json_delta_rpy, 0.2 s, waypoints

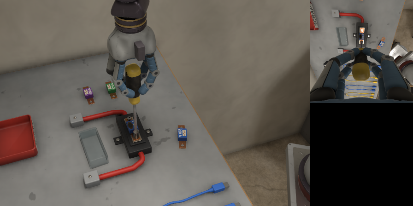R 815 30 212, 1 0 -100, -81 -59 -1, 6, tips 19 -11 147, 18 11 146, -18 12 147, -18 -12 147. Base. Camera 643 572 715, 16 -69 -70, -97 -23 0

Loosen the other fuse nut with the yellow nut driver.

{"arm": {"position": {"x": -0.2, "y": 0.0, "z": -0.3}, "rotation": {"roll": -0.4, "pitch": 0.0, "yaw": 40.9}, "grip": 0.00, "thumb": {"thumb_x": -0.7, "thumb_y": 7.3, "thumb_z": -3.1}, "index": {"index_x": 0.0, "index_y": -10.5, "index_z": -4.4}, "middle": {"middle_x": 0.0, "middle_y": -12.5, "middle_z": -5.2}, "ring": {"ring_x": 0.0, "ring_y": 13.9, "ring_z": -5.6}}, "base": {"forward": -0.5, "left": 0.1, "turn_left": 0.0}}
